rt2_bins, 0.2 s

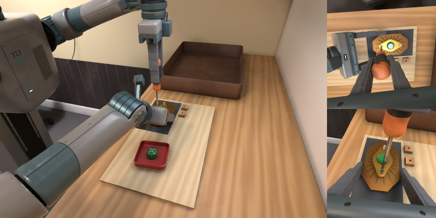R 583 -68 829, 16 76 -63, 98 -20 0, 88. L 586 -74 987, 0 1 -100, 12 99 1, 33. Base. Camera 674 -622 1256, -10 81 -58, 99 11 -2

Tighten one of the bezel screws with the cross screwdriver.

0 128 128 128 128 128 128 101 128 128 131 128 128 128 255 128 128 128
